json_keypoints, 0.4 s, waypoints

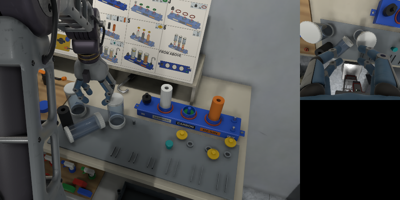R 788 169 163, 0 0 -100, 18 -98 1, 40, tips 18 -28 147, 18 28 147, -18 28 146, -18 -28 147. Camera 287 -162 748, 66 21 -72, 32 -95 2
{"arm": {"points": [787.6, 169.7, 283.0, 782.6, 198.4, 162.9, 793.5, 139.9, 163.2], "thumb": [18.3, -27.7, 146.9], "index": [18.4, 27.9, 146.6], "middle": [-18.4, 27.7, 146.4], "ring": [-18.4, -28.2, 146.9]}}

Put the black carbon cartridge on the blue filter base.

{"arm": {"points": [746.7, 278.3, 247.9, 739.7, 307.3, 128.0, 754.4, 250.0, 127.9], "thumb": [18.3, -27.5, 146.9], "index": [18.4, 27.7, 146.6], "middle": [-18.4, 27.8, 146.4], "ring": [-18.4, -29.0, 147.1]}}
